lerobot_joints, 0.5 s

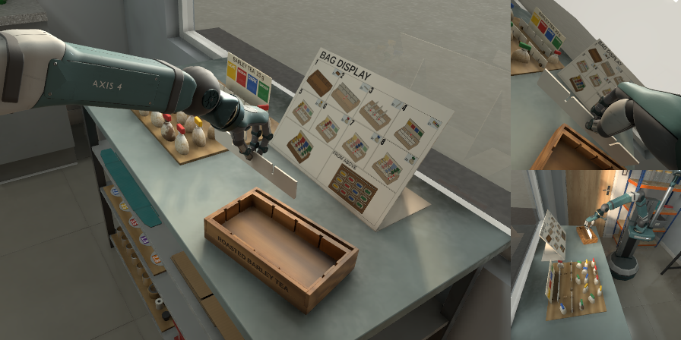R joints 64 27 85 20 1, 377 -602 178, 9 -16 -98, 43 -88 19, 0, tips 15 39 124, 21 54 125, 4 53 125. Torso joints 473. Base. Camera -309 -355 642, 77 -29 -57, -32 -95 5
{"j1.pos": 63.5, "j2.pos": 27.1, "j3.pos": 85.4, "j4.pos": 19.9, "j5.pos": 0.8, "grip.pos": 0, "thumb_x.pos": 15.4, "thumb_y.pos": 39.0, "thumb_z.pos": 124.0, "index_x.pos": 21.3, "index_y.pos": 53.6, "index_z.pos": 125.1, "middle_x.pos": 4.0, "middle_y.pos": 52.8, "middle_z.pos": 125.4, "t1.pos": 473.3, "forward.pos": 0.0, "left.pos": 0.0, "turn_left.pos": 0.0}

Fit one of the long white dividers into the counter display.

{"j1.pos": 63.5, "j2.pos": 27.1, "j3.pos": 85.4, "j4.pos": 19.9, "j5.pos": 0.8, "grip.pos": 1, "thumb_x.pos": 14.4, "thumb_y.pos": 45.0, "thumb_z.pos": 122.0, "index_x.pos": 20.7, "index_y.pos": 50.3, "index_z.pos": 124.7, "middle_x.pos": 4.1, "middle_y.pos": 50.9, "middle_z.pos": 124.5, "t1.pos": 473.3, "forward.pos": -94.8, "left.pos": -1.2, "turn_left.pos": 1.3}
